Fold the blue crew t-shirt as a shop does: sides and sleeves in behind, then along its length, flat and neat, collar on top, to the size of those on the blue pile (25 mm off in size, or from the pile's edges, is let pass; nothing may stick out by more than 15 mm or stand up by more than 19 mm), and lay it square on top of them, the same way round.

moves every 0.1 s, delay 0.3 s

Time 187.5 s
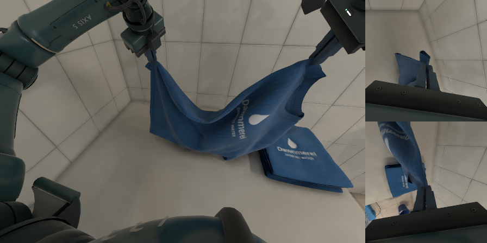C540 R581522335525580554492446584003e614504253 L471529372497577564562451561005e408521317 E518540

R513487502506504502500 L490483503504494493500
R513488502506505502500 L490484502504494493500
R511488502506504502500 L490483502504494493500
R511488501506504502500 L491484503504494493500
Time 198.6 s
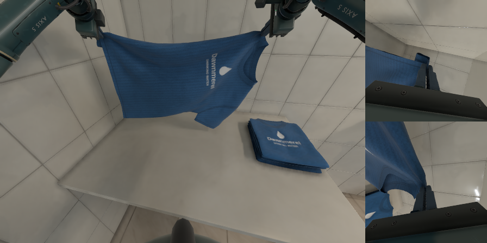C536 R579506406508548587498412548003e597513295 L419506401477547585499413548005e405525301 E500536

Le511513508
L500500500e513515508
Le512512507
L500501500
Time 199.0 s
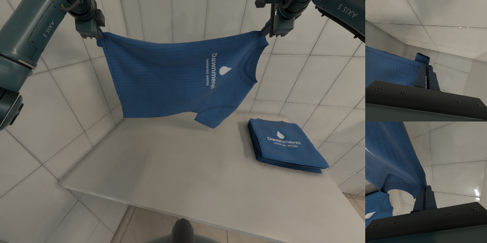C536 R579506406508548587498412548003e596513295 L419505401477547585499413548005e410531304 E500536

hold
hold
L499499500
hold
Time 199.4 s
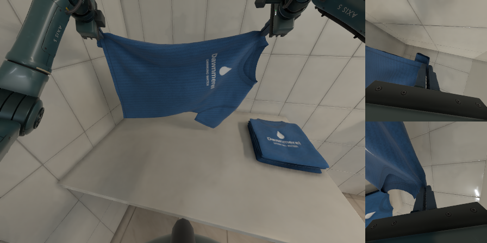C536 R579506406508548587498412548003e596514295 L419506401477547585499412548005e412535306 E500536

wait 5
R500500499 L500500499
R501502496500501500500 L500503498500500499500
R502504493 L499506496500501499500
R502505491500501500500 L499508495500501500500
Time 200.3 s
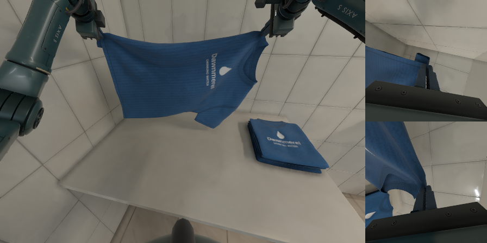C536 R579506406508548587498412548003e597514295 L419506401477547585499412548005e412535306 E500536

R502507490499501501500 L499509494500501500500e487504495
R503508488499501500500 L499509493500501500500
R502508487500501500500 L499510491499501500500
R502508486500501500500 L500512491499501500500e486505493
